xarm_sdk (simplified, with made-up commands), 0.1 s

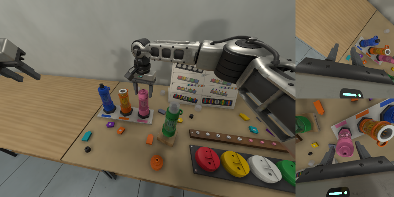R 522 -23 967, 0 0 -100, 43 90 0, 65. L 459 365 1112, 49 9 -87, 18 -98 0, 39. Base. Head -5 40. Camera 125 -8 1268, 76 -7 -64, -9 -100 0
right.set_servo_cartesian([521.9, -23.4, 966.7, -179.9, 0.1, 154.8])
right.set_gripper_position(502)
left.set_servo_cartesian([459.2, 364.7, 1112.1, 179.9, -30.1, 10.4])
left.set_gripper_position(299)
base.move(0.0, 0.0, 0.0)
head.move(-5.4, 40.0)

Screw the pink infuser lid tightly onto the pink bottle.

right.set_servo_cartesian([521.9, -23.4, 966.7, -179.9, -0.1, 154.9])
right.set_gripper_position(193)
left.set_servo_cartesian([459.1, 364.9, 1112.1, 179.9, -30.1, 10.4])
